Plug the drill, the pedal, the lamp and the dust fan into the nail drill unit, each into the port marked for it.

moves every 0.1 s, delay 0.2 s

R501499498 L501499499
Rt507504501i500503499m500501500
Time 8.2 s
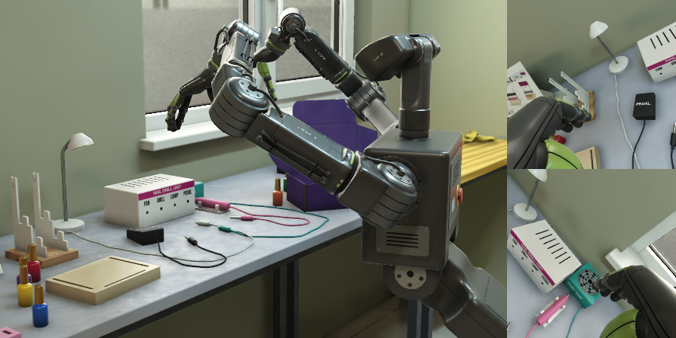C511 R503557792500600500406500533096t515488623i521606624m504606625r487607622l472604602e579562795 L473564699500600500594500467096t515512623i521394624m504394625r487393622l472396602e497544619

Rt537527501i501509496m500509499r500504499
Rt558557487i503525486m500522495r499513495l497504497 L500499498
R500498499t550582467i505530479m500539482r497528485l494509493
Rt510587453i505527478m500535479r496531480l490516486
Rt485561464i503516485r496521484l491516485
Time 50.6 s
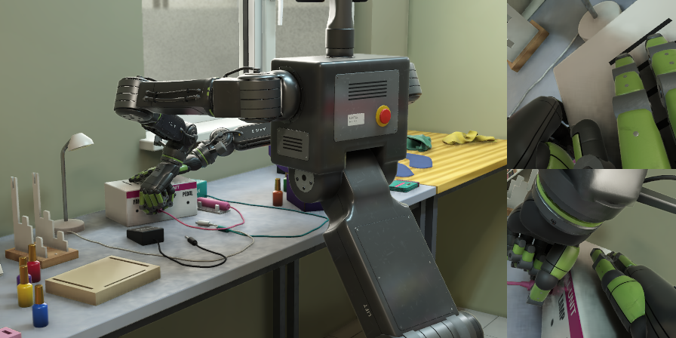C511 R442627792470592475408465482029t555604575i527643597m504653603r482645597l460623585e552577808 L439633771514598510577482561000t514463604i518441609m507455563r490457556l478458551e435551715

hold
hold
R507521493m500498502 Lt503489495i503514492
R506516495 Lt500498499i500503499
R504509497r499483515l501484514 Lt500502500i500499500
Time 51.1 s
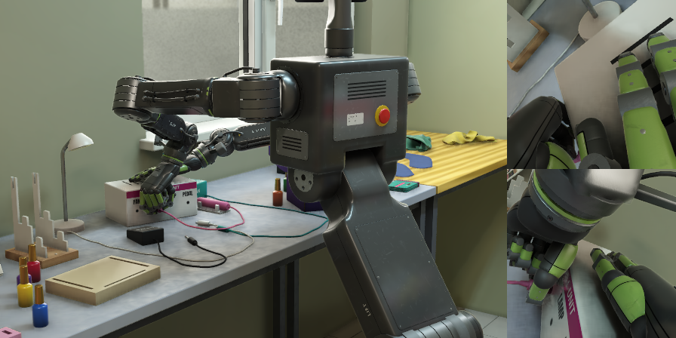C511 R442627792470592475408465482029t555604575i527643597m505653603r483645597l461623585e552577808 L440633771514598511577482561000t515463604i518441609m507455563r490457556l478458551e434551715

R503503499 L501498499t500504501i500497499
R501496501m500501499 L501491496t500503500i500497499
R502490504m500502498l501487509 L502483491t500502500
R511485508r498492506l500491506 L508478480500501501500i499498500m500500501r500501501l500500501e492484486
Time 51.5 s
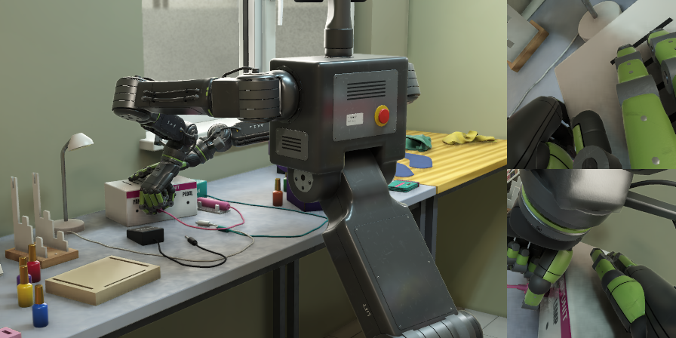C511 R442624792473593474407468481028t555604575i527643597m505651604r483640602l461618591e550574809 L440633771514598511577482561003t515465604i518439609m507455563r490457556l478458551e434551715

R521482512499501495500r498496503l500495503 L516476468499502501500t502501501i500499500m500501505r500502503l501502503
R529484515499502497500r498501499l499502499 L523479460498504503500m500500506r500503504l501503504
R530489515r500511490l499511492 L527485455497506505500t502501501i500501499m500500506r500501506l500501504
R524496512499501499500r501513488l499512490 L528490453496507505500t501501501m500500506l500500502
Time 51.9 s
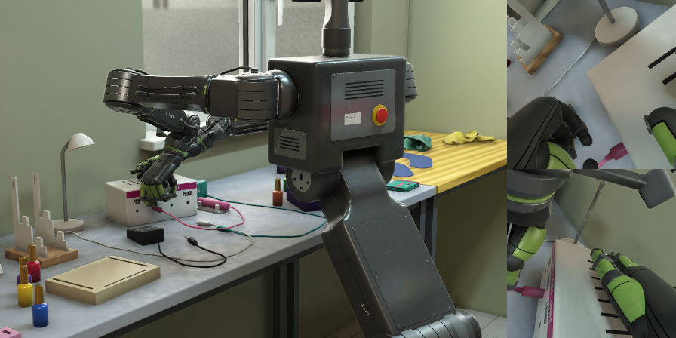C511 R445618796480594473405474481029t555604575i527643597m505653603r482630610l462607599e552568812 L443625762514599510579483559006t515467605i517436609m507456565r490458557l478459552e431545708

R515498508l499510491 L527494454496507505500m500501505r500500502l501500502
R508499503l499506494 L527499454496507505500m500500502r500500502l501500502e499499498
Rr500502498l499504496e502503500 L526503455497507505500m500500502r500500502
R501499499 L523510462497505504500r500500502l500500502
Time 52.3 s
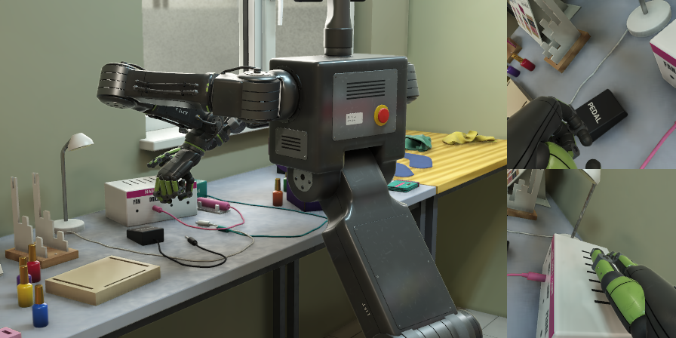C511 R456615802481594472405475483029t555604575i527643597m505653603r482643599l461619589e562566817 L455620742507600505585492552007t517469606i518437608m507456573r490459563l478460556e429542701

Rl500501499 L518517470498504503500r500500502
L511517483
L505515493
L502509498499500500500l501501501
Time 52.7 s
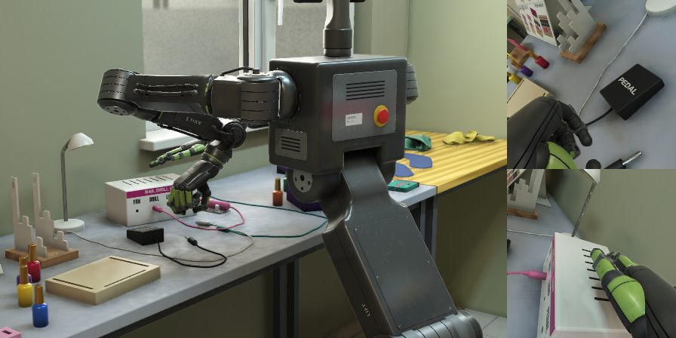C511 R456615802481594472405475483029t555604575i527643597m505653603r482645597l460623585e563567817 L464624726501600501590499544007t517469606i518437608m507457574r490459565l478460559e429547703

L501502499
hold
hold
hold
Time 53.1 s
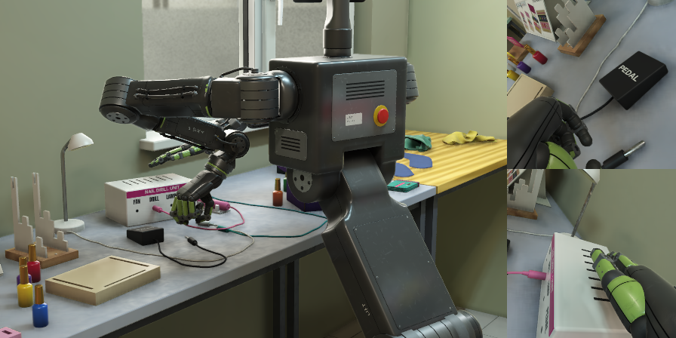C511 R456616802481594472405475483029t555604575i527643597m505653603r482645597l460623585e562567817 L465629724500600500590500544007t517469606i518437608m507457574r490459566l479461560e430550704

hold
R502500501
hold
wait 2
L502507500t501503500i500498500
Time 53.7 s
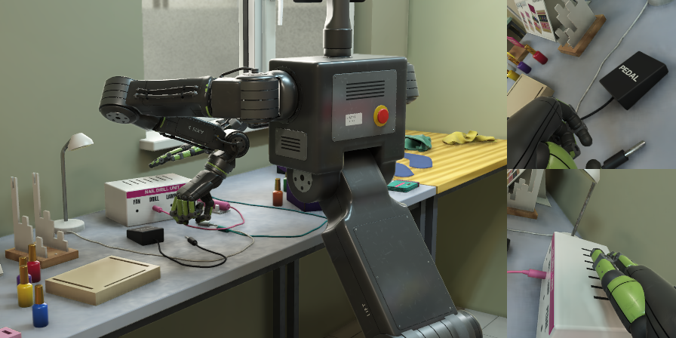C511 R456616802481594472405475482029t555604575i527643597m505653603r482645597l460623585e563567817 L465629724500600500590500544007t517469606i518437608m507457574r490459566l479461560e430550704

L502514501500499500500
L502519501t500502500
L502520501501499500500
L502519500
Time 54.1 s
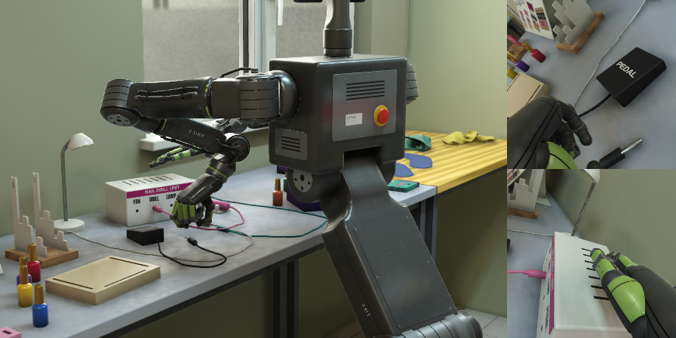C511 R456616802481594472405475482029t555604575i527643597m505653603r482645597l460623585e563567817 L465632724500600500590500545010t518471606i518435608m507457575r490459566l479461560e430552705

L501516499
L501511500
L502507499
hold
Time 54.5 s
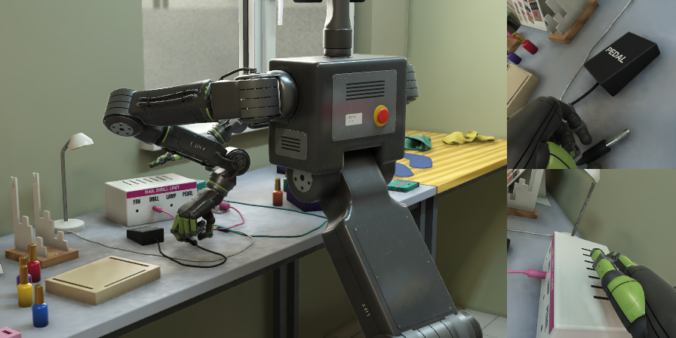C511 R456616802481594472405475483029t555604575i527643597m505653603r482645597l460623585e563567817 L466641724500600500589499545011t517471606i518435608m507457575r490459566l479461560e431559707

L501501500
Li499499501
hold
Lt500495500i500503501
hold
L501500499i500504501
